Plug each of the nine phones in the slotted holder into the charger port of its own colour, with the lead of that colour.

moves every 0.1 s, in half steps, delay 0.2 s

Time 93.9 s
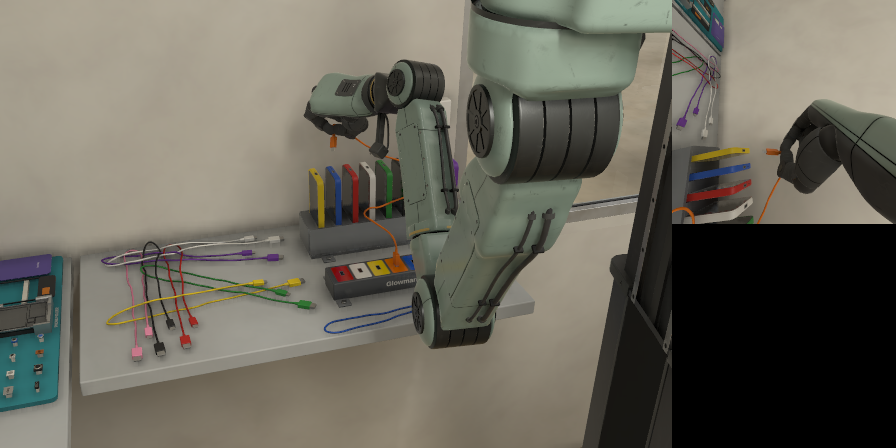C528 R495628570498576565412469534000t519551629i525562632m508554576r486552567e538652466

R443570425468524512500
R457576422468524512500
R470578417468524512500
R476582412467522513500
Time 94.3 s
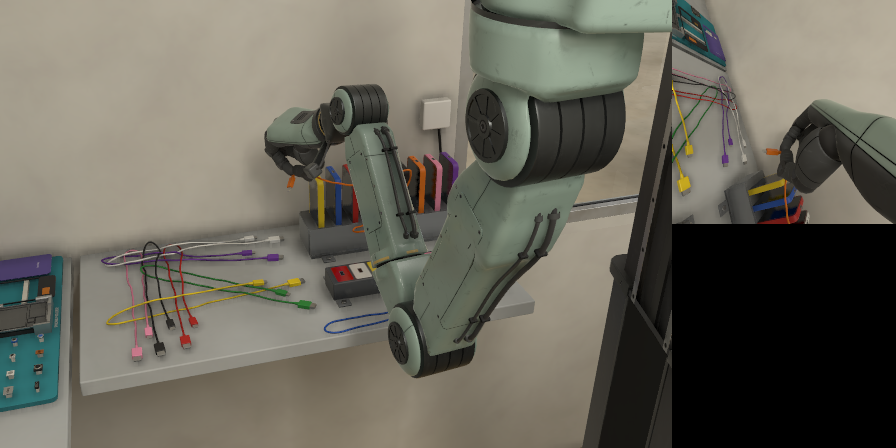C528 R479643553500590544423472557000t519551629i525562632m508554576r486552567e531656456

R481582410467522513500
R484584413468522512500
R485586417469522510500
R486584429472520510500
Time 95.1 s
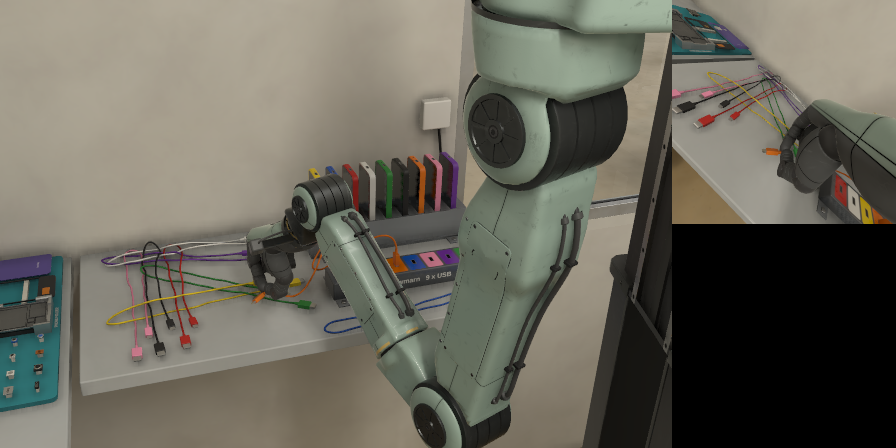C528 R470680516491600501451495587000t519551629i525562632m508554576r486552567e538664429

R500530492t507522485i505478483m500501497r500501497
R500518497t506518488i504481486
R500510500t505515491i503484489r500501499
Rm500500501r500500501
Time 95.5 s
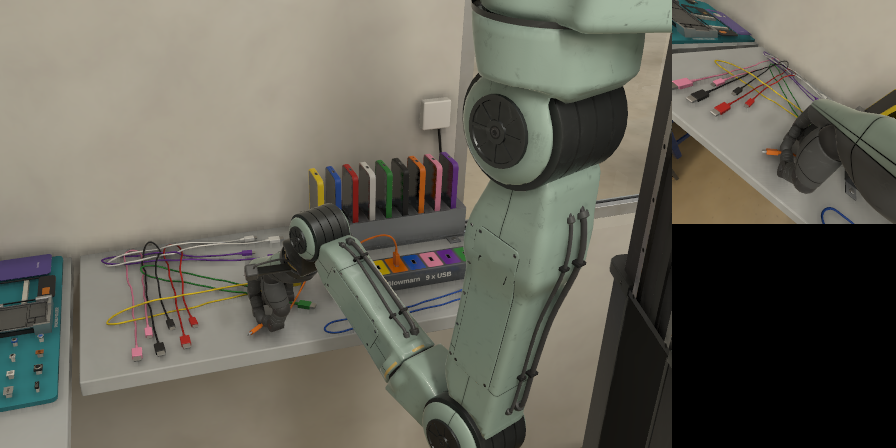C528 R469690511489599495456500590000t519551629i525562632m508555574r486552566e541665425

Ri503484489
Rm500500502
Rr500499501
hold
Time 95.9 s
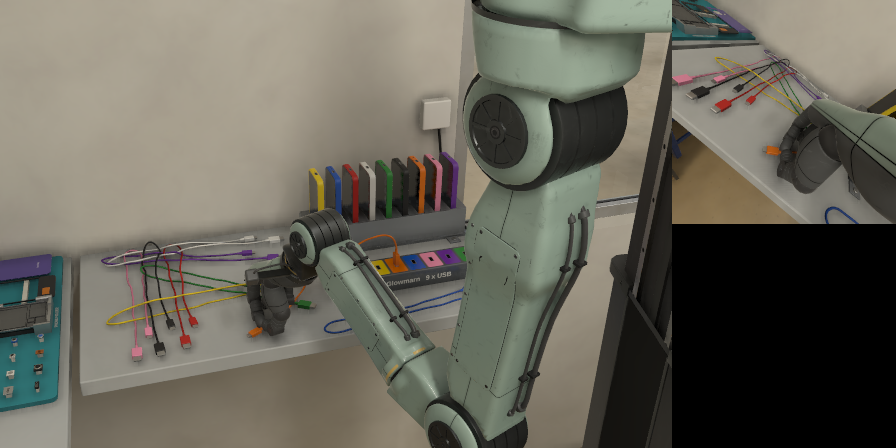C528 R469691511489599495455500590000t519550629i526562632m508555574r486553566e541665424

R499500499t505511493i502489492m500499503r500499503
R499498499t504500497i500500496m500499507r500497507
Rt503490500i498510499m500497510r500498508
R499496501t503488501i498512500m500500508r500499507
R499492501t503488501i498513501m500500503r500499507
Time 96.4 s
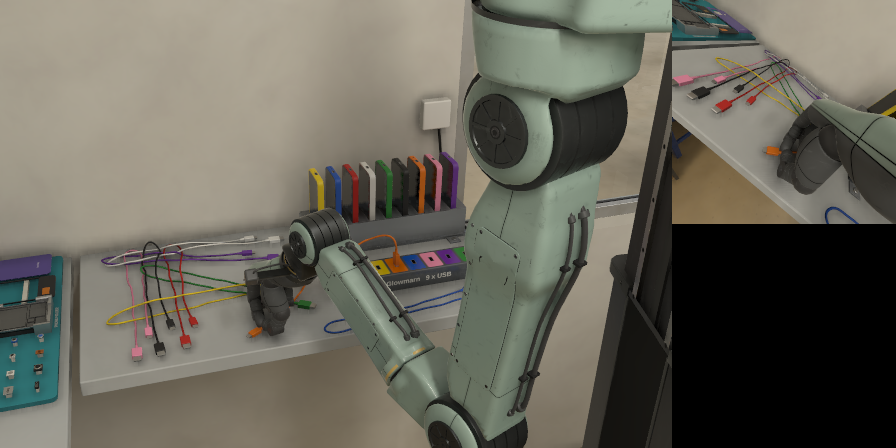C528 R469691511489599495455500590000t519549628i525563630m508553580r487550571e541665424

R500488500t501495500i500505500m500500503
R503476500i500501500m500500503
R506464502t500501500m500500504
R506466502i500499500
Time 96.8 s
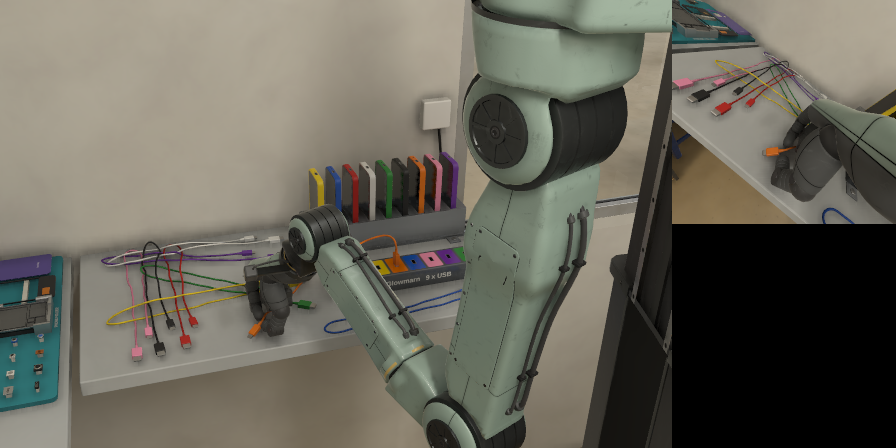C528 R469689511489599495455500590007t523538629i524576630m508552586r487548579e541665425

R506474502
R503486503
R501494501
hold
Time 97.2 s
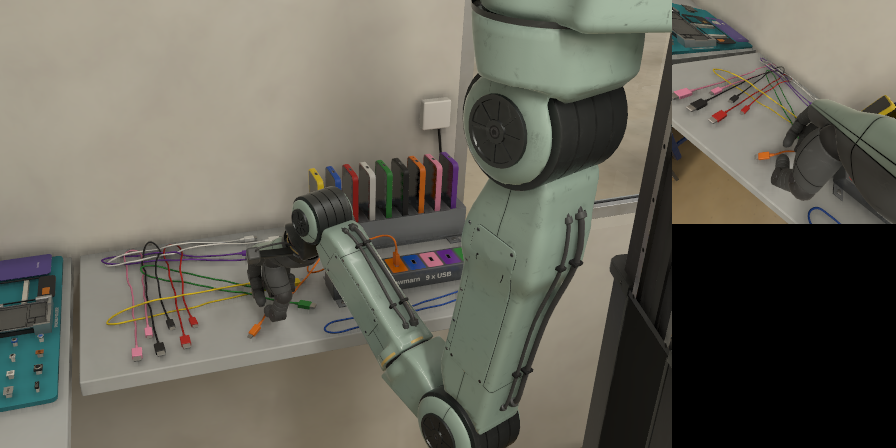C528 R470682511489599495455499590006t523539629i524575631m508553589r487548580e539665427

hold
R497504500500494500500
R496506502500486500500
R495512503500474500500
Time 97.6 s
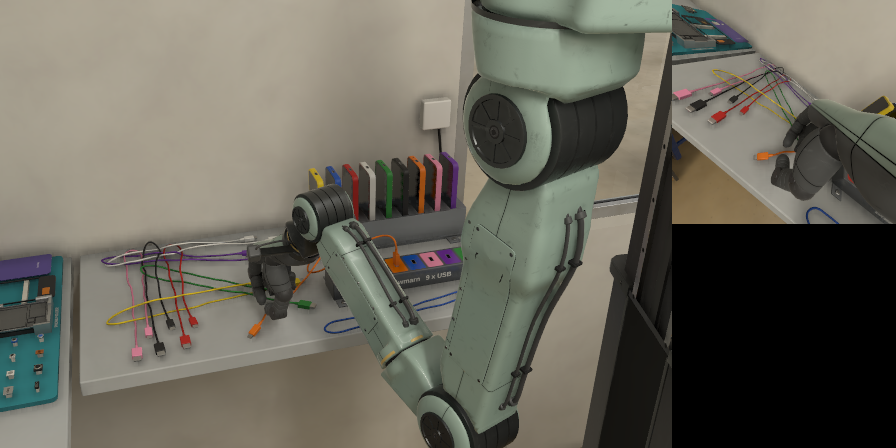C528 R470682511489599495455500589006t523539629i524575631m508553589r487548580e539665427

R493518505499466501500
R493520505499464501500
R493520505500464500500
R495522503500470500500
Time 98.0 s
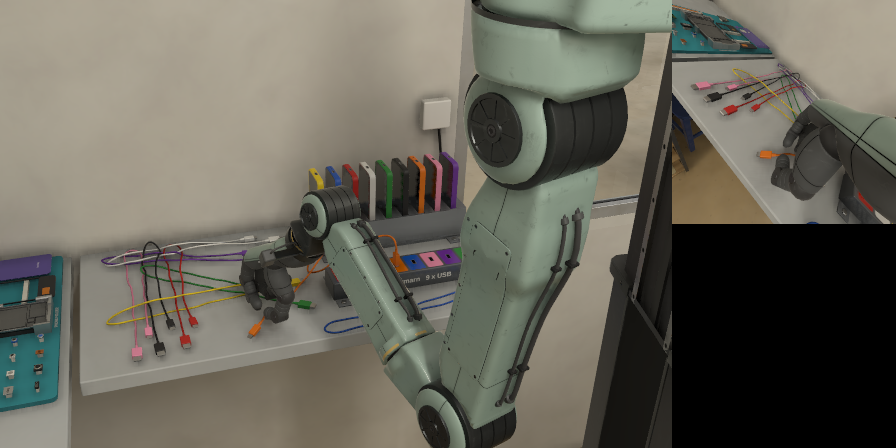C528 R469685512490599492437500578006t523539629i524575631m508553589r487548580e539664429

R496522502500478500500
R496518499500488500500
R499514499
R496512502
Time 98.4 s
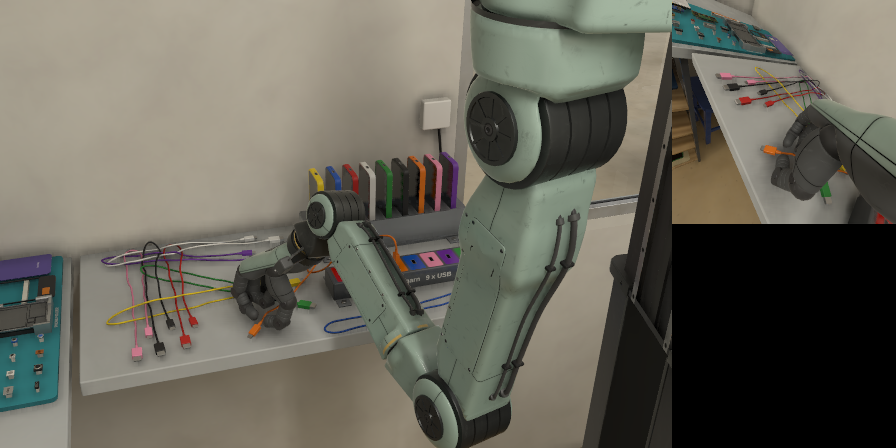C528 R468690513492599490422500563006t523539629i524575631m508553589r487548580e538664433

R493508505
R495504503
hold
hold
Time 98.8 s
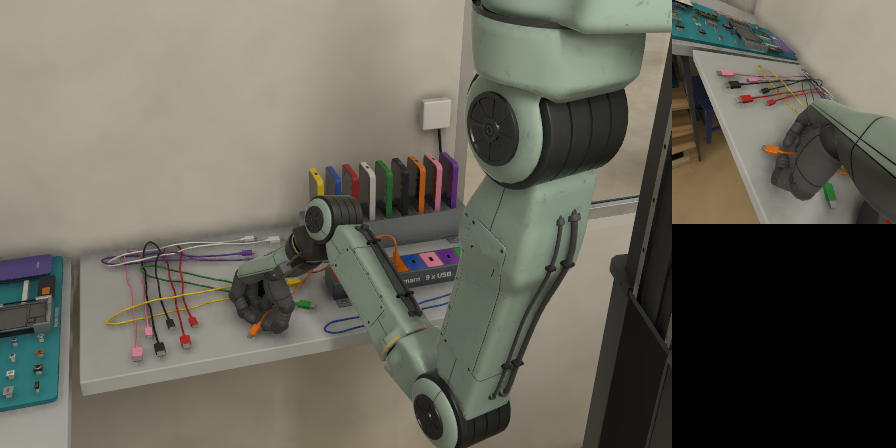C528 R467692513492599490422500563005t523539628i524574630m508553589r487548580e538664433

Ri500499501
Rt499503500i500496500
hold
Rt500504500i501495500
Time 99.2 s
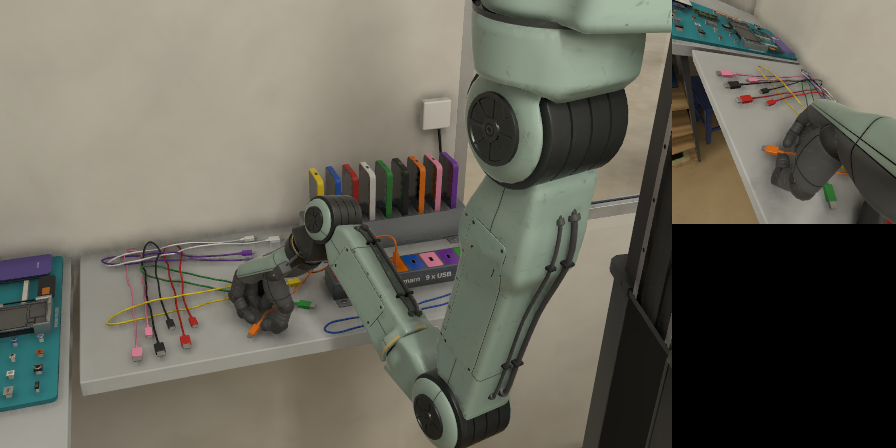C528 R466692513492599491422500563005t523539628i524573630m508553589r487548580e538664433

Ri500496501
Rt500503501i500496501
Ri500496501
Rt500503500i501495500
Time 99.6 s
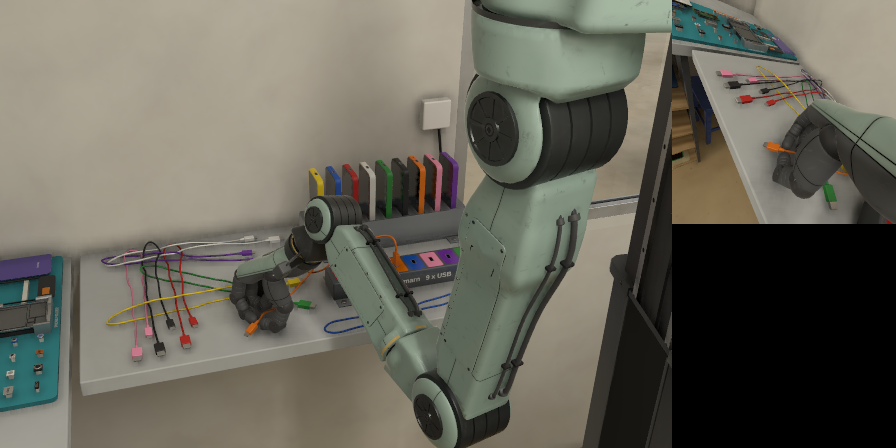C528 R466692513492599491422500563000t522543628i525568630m508553589r487548580e538664433

R500504500t500504500i501495500
Rt500504500i501495499
Rt500504500i500496499
Rt500504498i500495498
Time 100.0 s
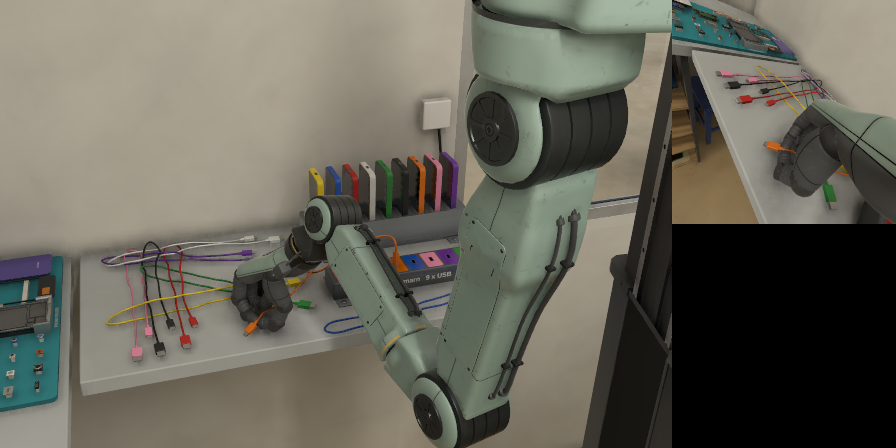C528 R466692513492599491422500563000t522546629i525563631m508553589r487548580e538664433

Rt502516491i503485490m500500497r500501497
Rt504526483i506476481m500500496r500500496
Rt505529479i507473478
Rt505527481i506476481m500500496r500500497
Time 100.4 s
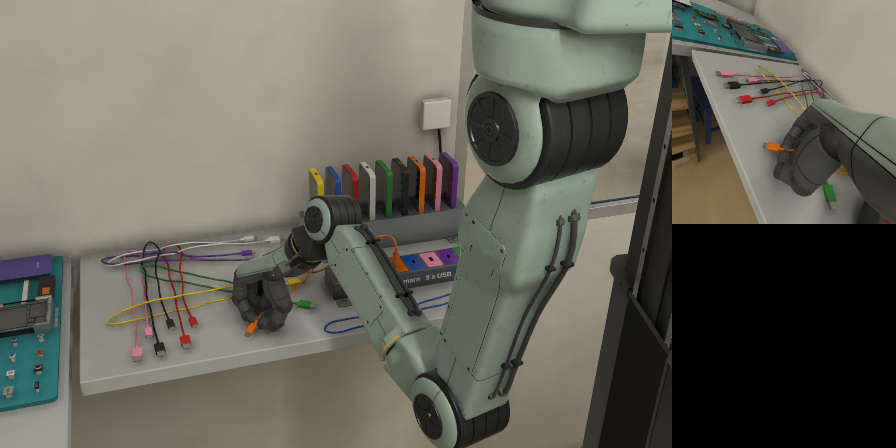C528 R466692513492599491422500563000t523547628i525562630m508553588r487549578e538664433

Rm500500496r500500497
Rt504524484i505478484r500500497
Rt504522486i505479485m500500496r500501497
Rt504524484i505478484m500500496r500501497
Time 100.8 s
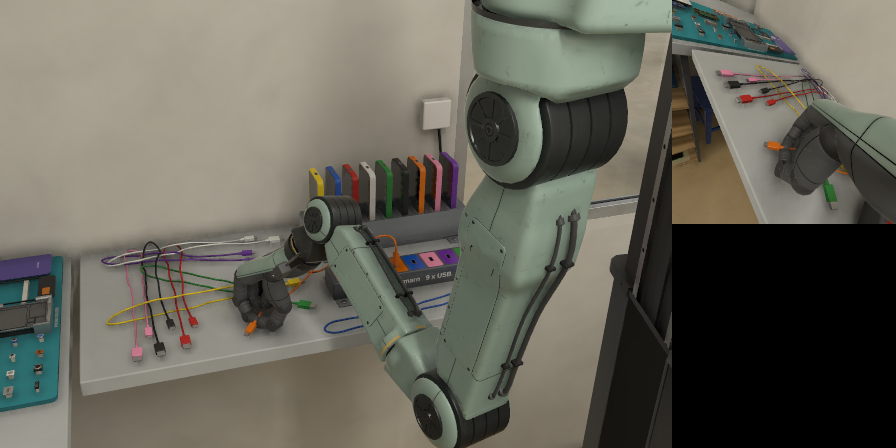C528 R466692513492599490422500563000t522549627i526560629m508553583r487549574e538664433

Rt505526482i506476481r500501497
Rt506528481i506475480m500500497r500501497
R500500500m500501497r500501497
R500494500r500501498
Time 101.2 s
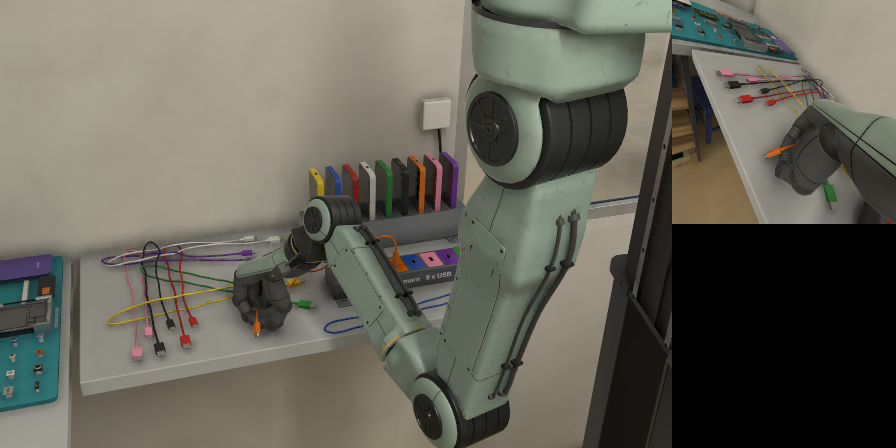C528 R466692513492599490422500563000t522549628i526560629m508553578r487550570e538664433

R500484500t506528480r500502498
R500474500r500501499
R500468500i506474479
R500480500
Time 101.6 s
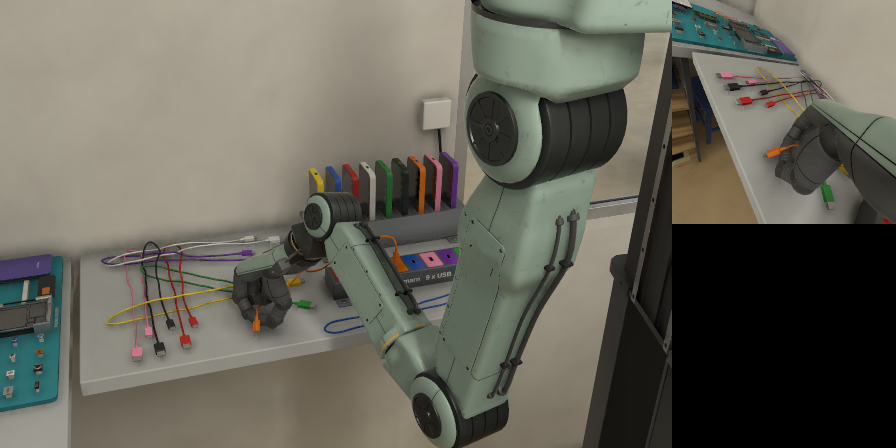C528 R466690513492599490422500563000t522549628i526560629m508554576r486552567e538664434

hold
R500500500
hold
hold
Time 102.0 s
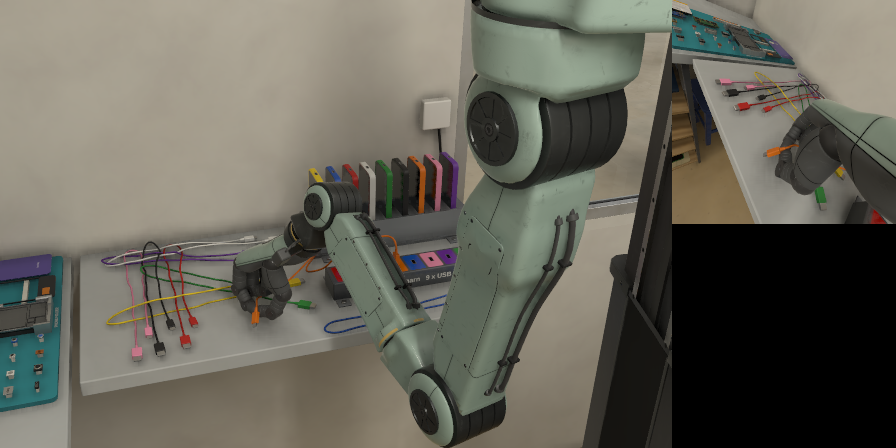C528 R466686513492599490422500563000t522549628i526560629m508554576r486552567e537663435

hold
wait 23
R500504500
R500508500
R500514500
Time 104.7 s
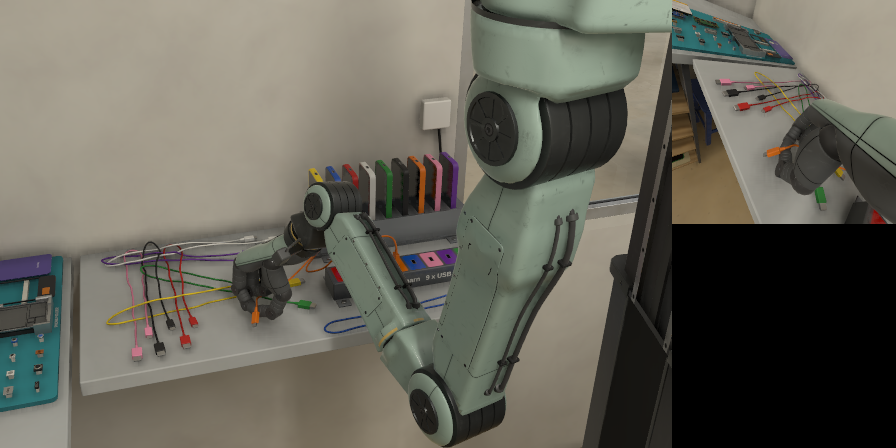C528 R466686513492599490422500563000t522549628i526560629m508554576r486552567e537663435

R500518500
R500518500
R500512500
hold
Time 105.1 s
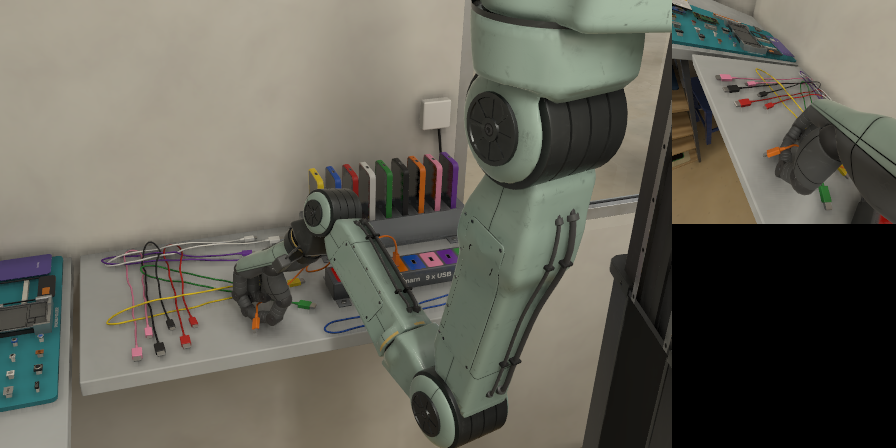C528 R466690513492599490422500563000t522549628i526560629m508554576r486552567e537663434

R500500500
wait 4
Rt506527481i506475480
Rt504518488i504484488m500499503r500499503
R499498499t501502497i500501498m500498509r500497508
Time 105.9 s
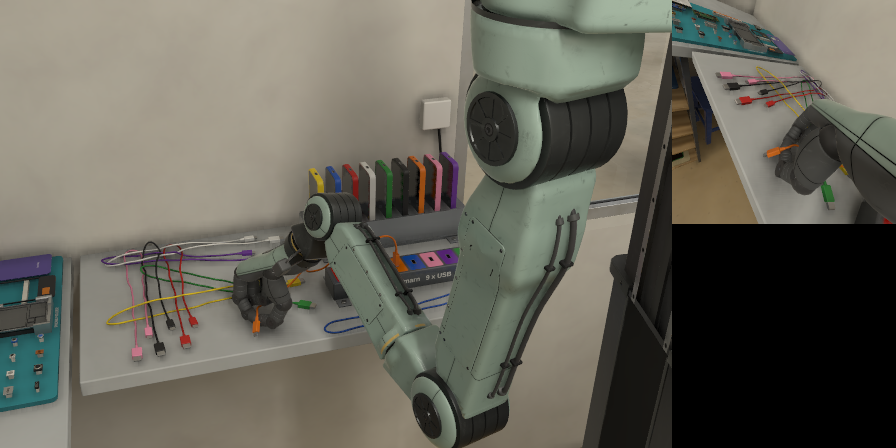C528 R466691513492599490422500563000t522549628i526560629m508554576r486552567e538664434

R499496499t500490501i498513501m500499508r500498507
R500492500t501490501i498513502r500499507
R501486501m499500503r500499506
R506474500m499500503
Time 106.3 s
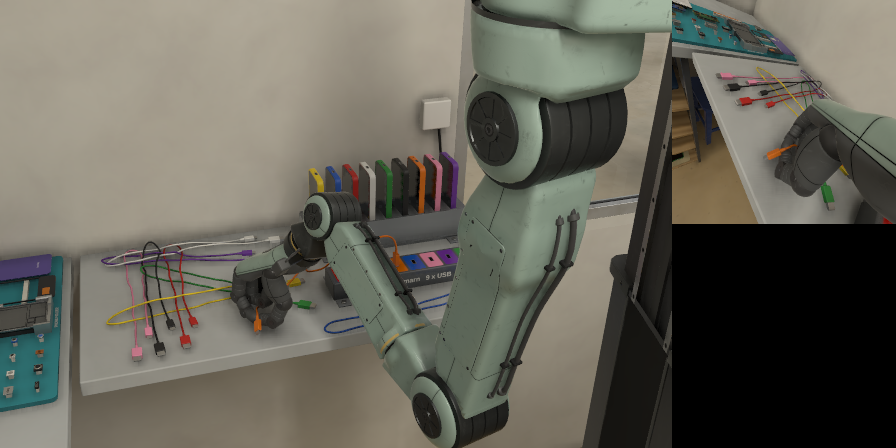C528 R466690513492599490422500563000t522545627i525567629m508552584r487549574e538664434

R508466500
R508468500i500501500m500500503
R508478500m500500503
R506488500
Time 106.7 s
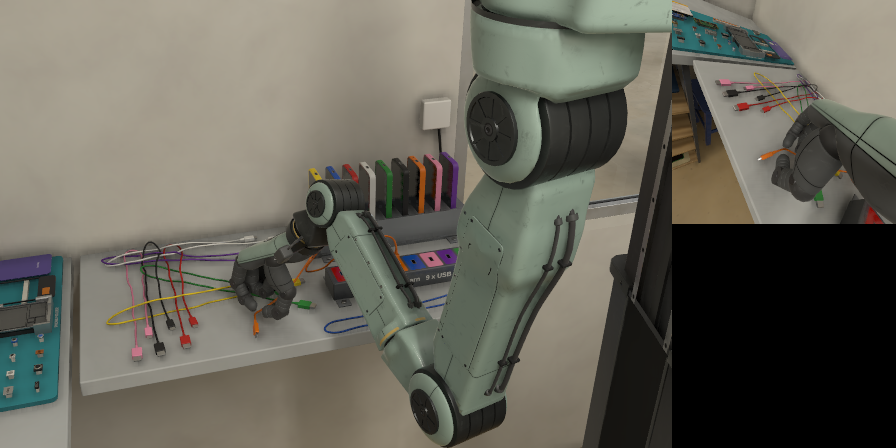C528 R467684513492599491422500563005t522539629i524574631m508552587r487548579e537663435

hold
hold
hold
R499500499500494500500
R497500500500488500500
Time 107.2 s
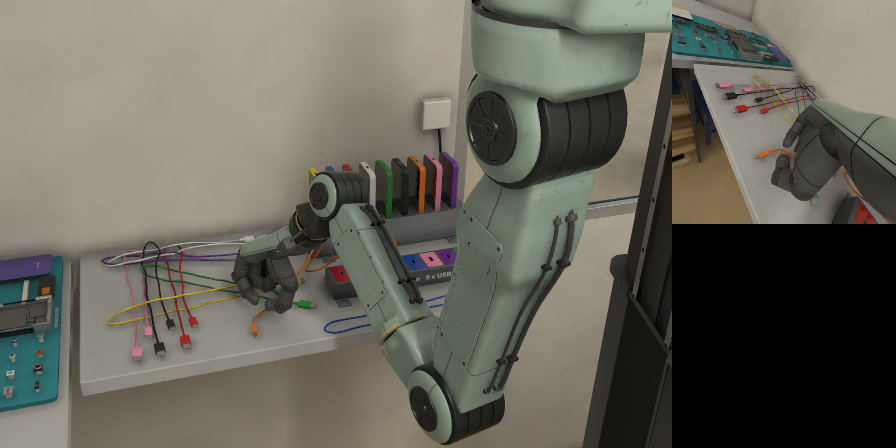C528 R468682513492599490422500563005t522539629i524575631m508552589r487548579e537663436

R495500503500478500500
R492498503500468500500
R489498503500458500500
R488500505499450501500
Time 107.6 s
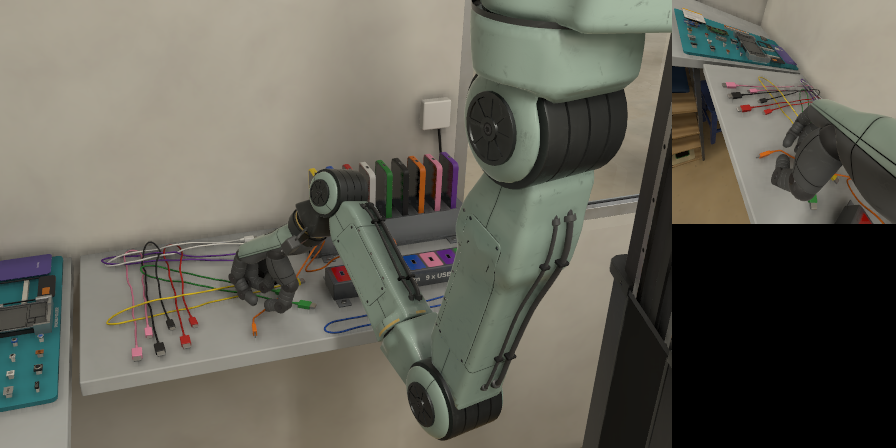C528 R468682513493599490416500555005t522539629i524575631m508552589r487548579e536662438

R486500504499446501500
R486500504500448500500
R489500503500456500500
R492500503500464500500
